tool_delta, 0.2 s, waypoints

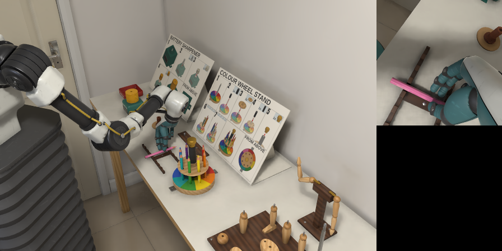R -147 917 1240, -6 93 -37, -45 31 84, 15, tips 15 32 124, 24 62 126, 7 62 126, -10 40 67, -21 39 59. Base. Camera 1746, -3 55 83, 100 5 0

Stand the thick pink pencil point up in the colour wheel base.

R498500508500500500501t500500500i500500500m500500500r500500499l500500500 B500500500
